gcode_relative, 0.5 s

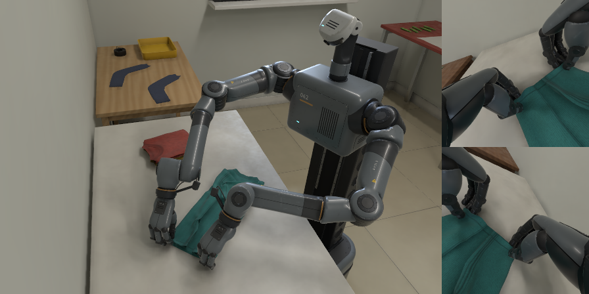R 737 -57 799, -9 8 -99, 87 50 -3, 5, tips 16 36 124, 24 57 125, 6 58 125, -13 55 121. L 684 71 799, 1 -13 -99, -97 -23 2, 8, tips 17 -33 124, 24 -56 125, 6 -58 125, -14 -60 121. Base. Camera 1088 589 1671, -53 -62 -58, -77 64 2

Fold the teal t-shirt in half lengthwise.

T1 G91 G1 X-1.7 Y-1.1 Z-0.9 A0.0 B0.0 C0.0 S0.0
T1 M100 (thumb) 0.9 1.9 -0.6
T1 M100 (index) -0.5 -6.1 -1.5
T1 M100 (middle) 0.0 -6.5 -0.8
T1 M100 (ring) -0.5 -4.5 0.4
T2 G91 G1 X-2.2 Y-0.6 Z0.3 A-0.2 B-0.8 C-0.1 S0.2
T2 M100 (thumb) -0.4 -6.9 -0.4
T2 M100 (index) -0.5 5.3 -0.9
T2 M100 (middle) 0.0 7.8 -0.4
T2 M100 (ring) 0.6 8.0 0.1
